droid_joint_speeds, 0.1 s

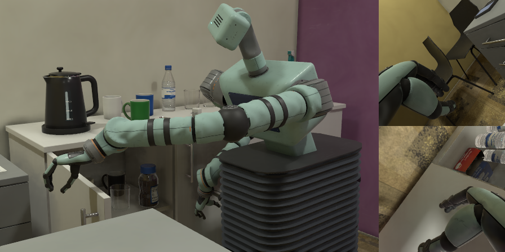R joints -23 15 -12 118 15 -104 65, 98 -329 376, -77 -18 -61, 61 -49 -62, 67, tips 13 0 105, 17 79 107, 4 79 105. L joints 108 27 -72 45 -137 38 -150, 851 -3 714, 32 -15 -94, -89 30 -35, 17, tips 13 -25 104, 18 -54 105, 4 -55 105. Torso joints 30. Camera 1260 1123 1097, -58 -79 -19, -81 59 0

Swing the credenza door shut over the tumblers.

[-0.17, 0.02, -0.04, -0.14, -0.01, 0.14, -0.04, 0.21, 0.000, 0.055, 0.001, -0.001, -0.017, 0.006, 0.000, 0.000, 0.000, -0.13, -0.26, 0.01, -0.46, 0.13, -0.33, -0.11, 0.85, -0.003, 0.019, 0.012, 0.000, 0.000, 0.000, 0.000, 0.010, 0.004, 0.000]
